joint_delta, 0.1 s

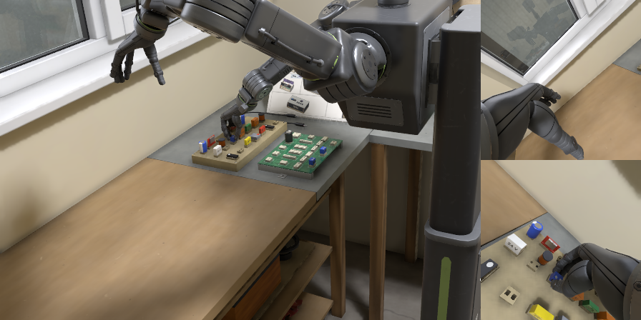R joints 79 39 -115 80 43 -38 76, 614 -222 53, 0 0 -100, 100 -1 0, 9, tips 12 28 104, 20 49 106, 6 50 106, -8 34 53, -17 33 48. L joints -22 126 33 116 95 -55 52, 502 267 416, 0 0 -100, -100 0 0, 81, tips 13 10 103, 18 -89 104, 3 -90 105, -11 -90 102, -24 -88 86. Torso joints 791. Base. Camera -308 1170 796, 49 -75 -44, -86 -51 -9

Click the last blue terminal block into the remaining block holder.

R534545502578502465499491t501511497i499493498m500494498r500500499l500500499 L501500500501500499500500 B500500500
